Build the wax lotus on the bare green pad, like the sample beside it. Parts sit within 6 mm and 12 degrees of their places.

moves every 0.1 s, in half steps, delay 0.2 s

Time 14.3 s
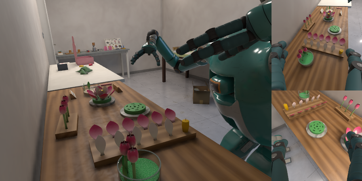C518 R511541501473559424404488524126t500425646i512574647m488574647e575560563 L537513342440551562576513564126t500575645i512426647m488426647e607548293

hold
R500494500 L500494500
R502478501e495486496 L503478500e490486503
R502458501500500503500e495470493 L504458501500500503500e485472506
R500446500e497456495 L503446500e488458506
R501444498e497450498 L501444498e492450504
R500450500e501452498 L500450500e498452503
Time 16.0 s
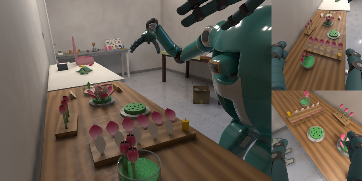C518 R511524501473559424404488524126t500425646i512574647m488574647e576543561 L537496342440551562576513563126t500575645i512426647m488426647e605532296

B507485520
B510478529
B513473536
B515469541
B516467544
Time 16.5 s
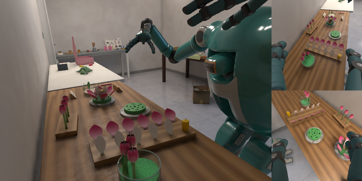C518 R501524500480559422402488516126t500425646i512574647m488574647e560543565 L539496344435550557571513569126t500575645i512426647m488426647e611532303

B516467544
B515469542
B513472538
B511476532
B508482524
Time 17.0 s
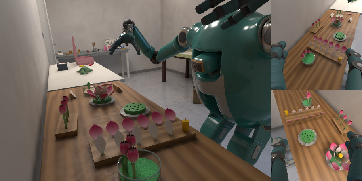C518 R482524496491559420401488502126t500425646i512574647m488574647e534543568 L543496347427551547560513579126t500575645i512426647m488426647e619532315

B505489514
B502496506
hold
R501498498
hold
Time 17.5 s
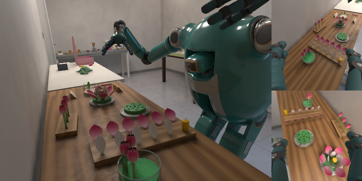C518 R474524493496559419401488496126t500425646i512574647m488574647e519543569 L544496348425551542555513583126t500575645i512426647m488426647e624532323

hold
hold
hold
R501500498t500501500i500499500m500499500
R503504492500498500500t500509500i500491500m500491500
R510508485503494500500t500512500i500488500m500488500
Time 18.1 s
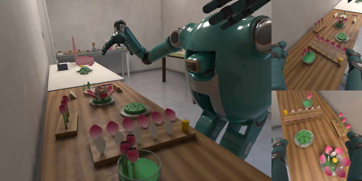C518 R475524493496559419401488496126t500425646i512574647m488574647e519543569 L544496348425551542555513583126t500575645i512426647m488426647e624532323

R520516468504490501500t500511500i500489500m500489500
R528524451507484501500t500508499i500490499m500490499
R538532433509478502500t500506500i500489500m500489500
R548540416512472501500t500506500i500489500m500489500
R559550399512468501500t500506500i500488500m500488500
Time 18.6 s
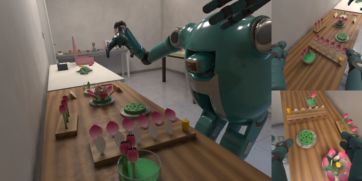C518 R480528485504562422402488486100t500440646i512557647m488557647e516543566 L544496348425551542555513583126t500575645i512426647m488426647e624532323

R565556388512464501500t500507500i500489500m500489500
R571560380512460501500t500508500i500489500m500489500e436514419
R571560378510458500500t500508500i500488500m500488500e434522397
R571560375508458499500t500509500i500488500m500488500e440528382
R571560375507458498500t500509500i500488500m500488500e451530368
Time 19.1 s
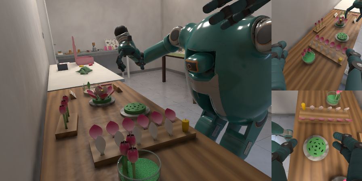C518 R498542456527571434412490453074t500450646i512541647m488541647e502545548 L544496348425551542555513583126t500575645i512426647m488426647e624532323

R571560375505458497500t500509500i500495500m500495500e465532360
R571560375507458495500t500511500i500495500m500495500e479530356
R568558381504460495500t500512500
R564554390502464494500t500502499i500496499m500496499
R557550405501470496500t500509498i500491498m500491498
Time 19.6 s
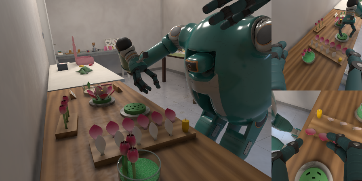C518 R516557427549573453434496425050t500462646i512529647m488529647e494552519 L544496348425551542555513583126t500575645i512426647m488426647e624532323

R549544419501474496500t500503499i500498499m500498499
R539536437498482496500t500510498i500495499m500495499
R533530455498488496500t500501501i500504501m500504501
R523520475500494497500
R513512487500496500500
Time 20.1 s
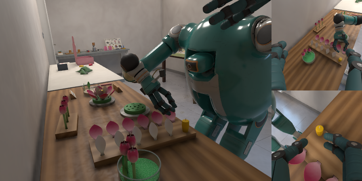C518 R532571402564571470458500409031t500474644i512522646m488522646e498555489 L544496348425551542555513583126t500575645i512426647m488426647e624532323

hold
hold
hold
hold
R507506495
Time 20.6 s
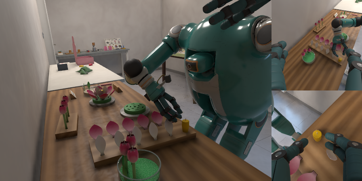C518 R535573400565571472461500408037t500472646i512526647m488526647e499555487 L544496348425551542555513583126t500575645i512426647m488426647e624532323

R515514491
R519522489
R517526491
R515526494
R512522494
R509518495
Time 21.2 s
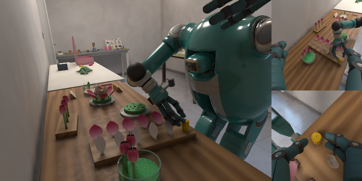C518 R538577398565571472461500408037t500472646i512526647m488526647e501557486 L544496348425551542555513583126t500575645i512426647m488426647e624532323

R508512496
R504506498
R500502500
hold
hold
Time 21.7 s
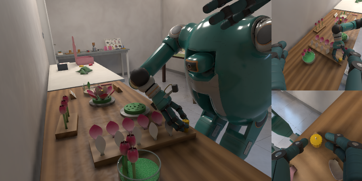C518 R541581397565571472461500408037t500472646i512526647m488526647e502559486 L544496348425551542555513583126t500575645i512426647m488426647e624532323

Rt500504500i500496500m500496500
Rt500505500i500495500m500495500
Rt500505500i500495500m500495500
Rt500505500i500495500m500495500
Rt500505500i500495500m500495500
Rt500505500i500495500m500495500
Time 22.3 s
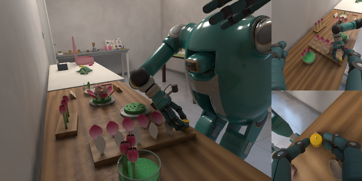C518 R541581397565571472461500408026t500478646i512521647m488521647e502559486 L544496348425551542555513583126t500575645i512426647m488426647e624532323

Rt500505500i500495500m500495500
Rt500501500i500499500m500499500
Rt500504498i500497499m500498499
Rt500506497i500496498m500496498
hold
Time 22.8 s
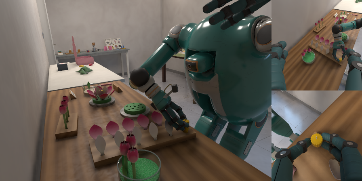C518 R541581397565571472461500408020t500481646i512518647m488518647e502559486 L544496348425551542555513583126t500575645i512426647m488426647e624532323

R500494500t500506498i500495498
R500486500i500495499m500495499
R500472500e498496496
R502462501
R502448501
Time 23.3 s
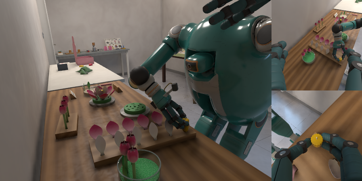C518 R541579397565571472460500408019t500482645i512518647m488517646e502559486 L544496348425551542555513583126t500575645i512426647m488426647e624532323

R496440505500502500500
R484444520500508500500
R469452539500518500500
R448468569501530498500
R430486595500540500500e491516625
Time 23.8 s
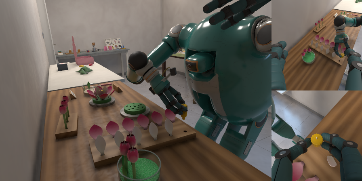C518 R537564401562571467454499411019t500482645i512517647m488517647e497554488 L544496348425550542555513583126t500575645i512426647m488426647e624532323

R415506614500548500500e508522654
R409518622501552498500e527518669
R405524627501554498500e542506673
R407524625500554500500e558496663
R414526616500550500500e565492640
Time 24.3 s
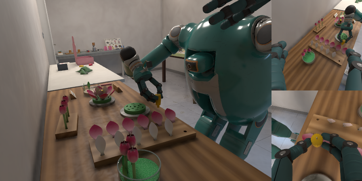C518 R514565430542571443420500440019t500482645i512517647m488517647e501558529 L544496348425550542555513583126t500575645i512426647m488426647e624532323

R425526601502544501500e565488612
R442526577503534500500
R461520553500524500500
R479516527500512500500
R493512509
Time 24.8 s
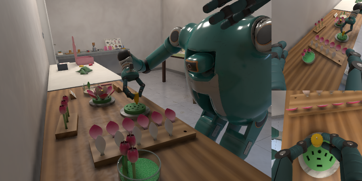C518 R495572454519571432404500473019t500482645i512517647m488517647e516555556 L544496348425550542555513583126t500575645i512426647m488426647e624532323

hold
hold
hold
R502502501500500503500
R503506500502500504500
R503508500502500504500
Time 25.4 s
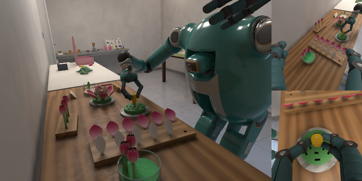C518 R494573455518571432403500474019t500482645i512517647m488517647e517556558 L544496348425551542555513583126t500575645i512426647m488426647e624532323

R503508500
R502508501
R500510500
R500512500
R500512500
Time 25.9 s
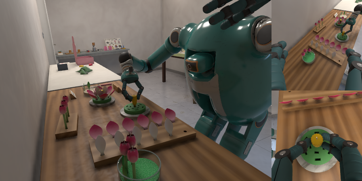C518 R494575455516572432403497474019t500482645i512517647m488517647e518556558 L544496348425551542555513583126t500575645i512426647m488426647e624532323

R500512500
R500512500
hold
hold
hold
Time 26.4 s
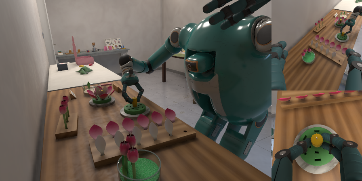C518 R494578455516572432403498474019t500482645i512517647m488517647e519557558 L544496348425551542555513583126t500575645i512426647m488426647e624532323

Rt500503499i500497499m500498499
Rt500501500i500499500m500500501
Rt500498500i500502500m500502500
Rt500497500i500503500m500503500
Rt500496500i500504500m500504500
Rt500493500i500508500m500508500
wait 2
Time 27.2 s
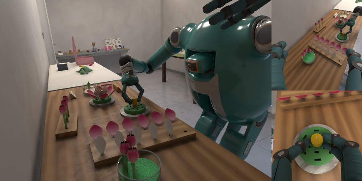C518 R494578455516572433403498474029t500476646i512522647m488522647e519557558 L544496348425551542555513583126t500575645i512426647m488426647e624532323

Rt500498500
hold
R499496502
R498488506
R499480512
R498472516
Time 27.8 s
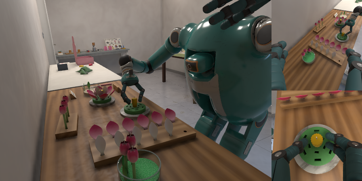C518 R494578455516572432403498474038t500472646i512527647m488527647e519557558 L544496348425551542555513583126t500575645i512426647m488426647e624532323

R498466506505504491500
R498466483507510478500
R501472447517518460500
R505480410529526441500e412498392
R508482379543536429500e402496349
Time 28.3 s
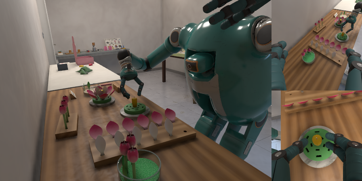C518 R494570455521573435403509479038t500472646i512527647m488527647e511553554 L544496348425551542555513583126t500575645i512426647m488426647e624532323

R510484361557542425500e408484323
R513484355566546430500e423466310
R514484356573548440500e447452308
R515486362573546453500e472442315
R517498371571544464500
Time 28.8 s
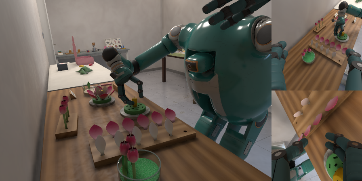C518 R498566422549577459429563532038t500472646i512527647m488527647e490546507 L544496348425551542555513583126t500575645i512426647m488426647e624532323

R518510390563538475500e508434354
R517522417548530484500e517446391
R512528446531522494500
R508528473514512498500
R505522491504504501500
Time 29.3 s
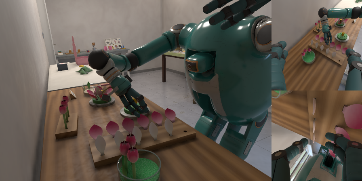C518 R503567395559579484461545580038t500472646i512527647m488527647e491533475 L544496348425551542555513583126t500575645i512426647m488426647e624532323

hold
hold
hold
R505510497t500507500i500492500m500492500
R513522493t500505500i500497500m500497500
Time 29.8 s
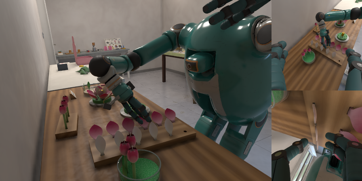C518 R504572392559580487466540585038t500472646i512527647m488527647e493533470 L544496348425551542555513583126t500575645i512426647m488426647e624532323

R521530493t500505499i500496499m500496499
R522532495t500503500i500496500m500496500
R519526495t500505500i500495500m500494500
R514518496i500495500
R507510498t500505500i500495500m500495500
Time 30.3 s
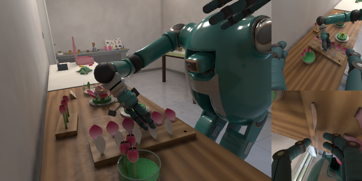C518 R509579390559580486466540585023t500479645i512520647m488520647e495537470 L544496348425551542555513583126t500575645i512426647m488426647e624532323

Rt500503499i500497499m500497499
Rt500502500i500498500m500498500
Rt500502499i500498499m500497499
Rt500503500i500497500m500496500
Rt500504500i500496500m500495500
Rt500503501
Rt500503500i500496500m500495500
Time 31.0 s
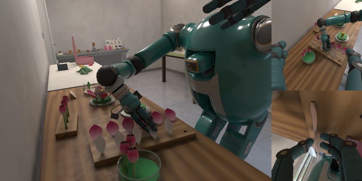C518 R510580390559580486466540585011t500486645i512514646m488513646e496538470 L544496348425551542555513583126t500575645i512426647m488426647e624532323

Rt500504500i500496500m500495500
Rt500504500i500496500m500495500
Rt500504500i500496500m500496500
Rt500499500i500495500m500499500
Rt500501499i500499500m500498499
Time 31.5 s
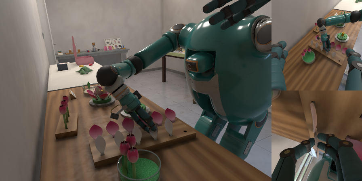C518 R510580390559580486466540585001t500490645i512509646m488507647e496538470 L544496348425551542555513583126t500575645i512426647m488426647e624532323

Rt500505498i500498499m500496498
Ri500499499
R500494500t500504499
R499486502
R499476502
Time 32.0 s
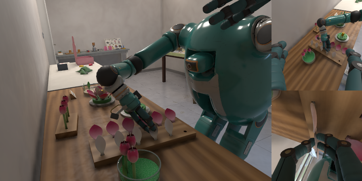C518 R510580390559580486466540585000t500491645i512507646m488506647e496537470 L544496348425551542555513583126t500575645i512426647m488426647e624532323

R500472503
R500468510
R495466522
R489464547502502501500
R483466576503506502500
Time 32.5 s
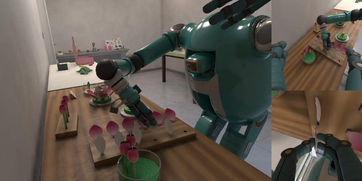C518 R510573391559580486466540585000t500492645i512507646m488506647e493535472 L544496348425551542555513583126t500575645i512426647m488426647e624532323

R476464611506508502500
R470462635508510503500e465492628
R468460651509510502500t500504499i500497499e469476643
R469460656509512502500t500505498i500496498m500496499
R466460659509512502500
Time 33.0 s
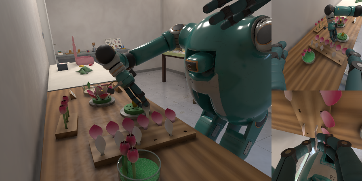C518 R503563417555582485471536589000t500492645i512507646m488506647e484533501 L544496348425550542555513583126t500575645i512426647m488426647e624532323

R467460655509510502500m500495498
R471470640507510501500e520442633
R474484617506508502500e526444612
R480506584504506501500i500497499m500496499e527470579
R488528551503504500500t500503499m500497499
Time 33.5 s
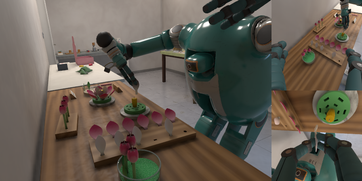C518 R495554454552584485479530593000t500492645i512507646m488506647e486525532 L544496348425550542555513583126t500575645i512426647m488426647e624532323

R495546519503502500500
R497554498
R500556487
R501550488
R502538491
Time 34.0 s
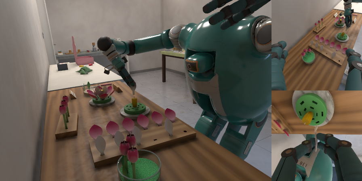C518 R492564466551585485482527595000t500492645i512507646m488506647e490525543 L544496348425551542555513583126t500575645i512426647m488426647e624532323

R501526493
R501514496500502500500
hold
hold
R497502500496494502500
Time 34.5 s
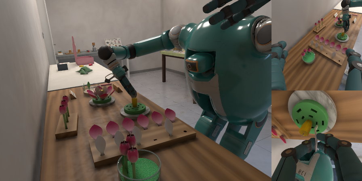C518 R492571464551585485483527595000t500492645i512507646m488506647e490528542 L544496348425551542555513583126t500575645i512426647m488426647e624532323

R497504500490488503500
R497504500489488501500
R497504500492492501500
R498504499496496502500
R500506500
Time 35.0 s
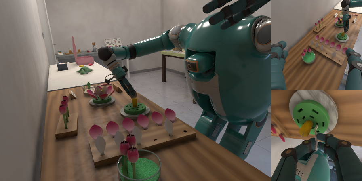C518 R492572464551584484477532592000t500492645i512507646m488506647e491529542 L544496348425551542555513583126t500575645i512426647m488426647e624532323

R500508500
R500510500
R500510500
R500512500
R500512500
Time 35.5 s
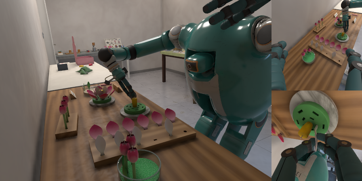C518 R492574464551585483475533591000t500492645i512507646m488506647e491530543 L544496348425551542555513583126t500575645i512426647m488426647e624532323

R500512497
hold
R500502500
hold
hold
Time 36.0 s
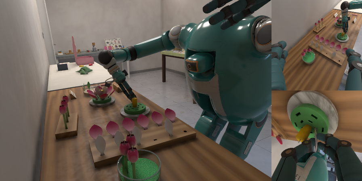C518 R492577464551584483475533591000t500492645i512507646m488506647e491531542 L544496348425551542555513583126t500575645i512426647m488426647e624532323

Rt500503499i500499500
R499500502t500501500m500499500
R500500503t500499500i500501500m500501500
R500500503t500498500i500502500m500502500
Rt500496500i500504500m500504500
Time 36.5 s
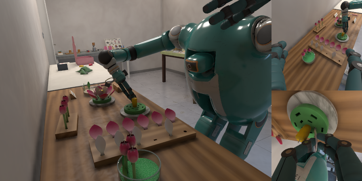C518 R492577464551585483475533591000t500491646i512508647m488506647e492531543 L544496348425551542555513583126t500575645i512426647m488426647e624532323

R497496500t500495500i500505500m500505500
R493490502t500495500i500505500m500507500
R490484503
R485476503
R482468501497500500500
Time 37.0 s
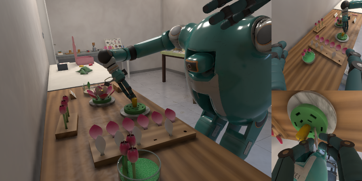C518 R491575464551585483475533591010t500486646i512513647m488512647e491530543 L544496348425551542555513583126t500575645i512426647m488426647e624532323

R480470484492502501500i500501500
R480478461485506503500
R482488432477510507500
R483496405468516515500
R484504378460520525500
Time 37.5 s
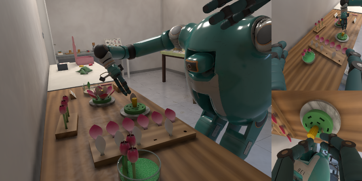C518 R485568456548583472478542588013t500485646i512515647m488515647e490529540 L544496348425551542555513583126t500575645i512426647m488426647e624532323

R482506361459524536500
R481506353464526546500
R483504354471526553500
R484504355480526558500
R487504358491528559500e493530383
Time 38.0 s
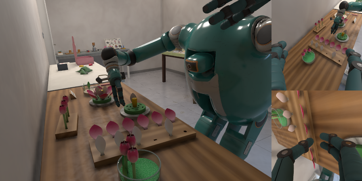C518 R480569419510579439475561575013t500485646i512515647m488515647e489539527 L544496348425551542555513583126t500575645i512426647m488426647e624532323

R486506362501528557500
R485508371508526555500
R486510395511522544500
R487512419512518533500
R489512453509512517500
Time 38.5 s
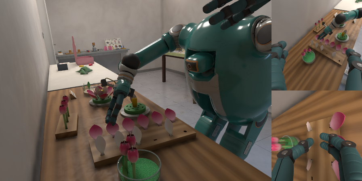C518 R476571385461571442465546581013t500485646i512515647m488515647e489542492 L544496348425551542555513583126t500575645i512426647m488426647e624532323

R493508477504504508500
R495504493
hold
hold
R495508493502502501500
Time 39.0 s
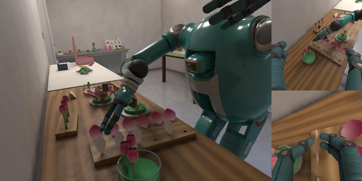C518 R474572378452570447465540585013t500485646i512515647m488515647e491541483 L544496348425551542555513583126t500575645i512426647m488426647e624532323

R488516486
R483522479
R480526480
R484522485
R487516490
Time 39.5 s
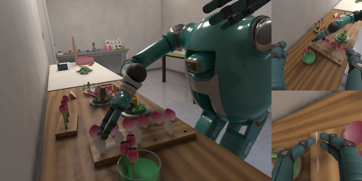C518 R471577375451570448465539585013t500485646i512515647m488515647e493542480 L544496348425551542555513583126t500575645i512426647m488426647e624532323

R494508495
hold
R500500500
hold
Rt500505500i500496500m500494500
Rt500506500i500495500
Rt500506500i500495500m500493500
